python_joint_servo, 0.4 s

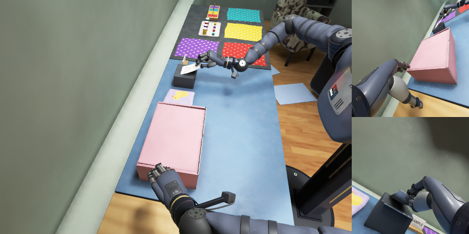R joints 65 68 -99 103 -52 -52 133, 632 -350 920, 84 -1 -54, 54 0 84, 0, tips 16 40 124, 23 51 124, 6 51 123, -10 42 56, -22 41 51. L joints 103 63 -119 69 -20 48 102, 627 369 967, 21 -27 -94, -58 74 -34, 96, tips 15 12 123, 21 -105 124, 4 -107 125, -13 -107 122, -28 -105 102. Torso joints 657. Base. Camera 551 648 1588, 14 -66 -73, -98 -19 -1
right.servo_j([1.127, 1.188, -1.729, 1.802, -0.905, -0.904, 2.314])
right.gripper.move(0.000)
right.move_thumb(0.016, 0.040, 0.124)
right.move_index(0.023, 0.051, 0.124)
right.move_middle(0.006, 0.051, 0.123)
right.move_ring(-0.010, 0.042, 0.056)
right.move_little(-0.022, 0.041, 0.051)
left.servo_j([1.801, 1.091, -2.082, 1.213, -0.347, 0.830, 1.776])
left.gripper.move(0.096)
left.move_thumb(0.015, 0.012, 0.123)
left.move_index(0.021, -0.105, 0.124)
left.move_middle(0.004, -0.107, 0.125)
left.move_ring(-0.013, -0.107, 0.122)
left.move_little(-0.028, -0.105, 0.102)
torso.move(0.657)
base.move(0.000, 0.000, 0.000)

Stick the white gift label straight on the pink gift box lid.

right.servo_j([1.140, 1.199, -1.718, 1.819, -0.882, -0.890, 2.292])
right.move_thumb(0.017, 0.050, 0.120)
right.move_index(0.022, 0.046, 0.123)
right.move_middle(0.005, 0.046, 0.121)
right.move_ring(-0.010, 0.043, 0.057)
right.move_little(-0.021, 0.042, 0.051)
left.move_index(0.020, -0.106, 0.124)
left.move_ring(-0.013, -0.106, 0.122)
left.move_little(-0.028, -0.104, 0.103)
